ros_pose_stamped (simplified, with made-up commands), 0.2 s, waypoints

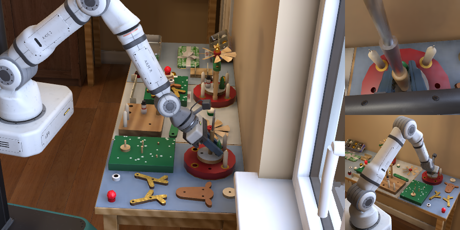R 724 7 58, 71 15 -69, 21 -98 1, 20. Camera 940 -1465 1052, -21 84 -51, 97 25 2
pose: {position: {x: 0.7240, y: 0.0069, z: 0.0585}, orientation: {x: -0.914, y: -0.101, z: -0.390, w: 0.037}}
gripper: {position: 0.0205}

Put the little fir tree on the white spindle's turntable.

pose: {position: {x: 0.7243, y: 0.0070, z: 0.0581}, orientation: {x: -0.915, y: -0.101, z: -0.390, w: 0.037}}
gripper: {position: 0.0324}
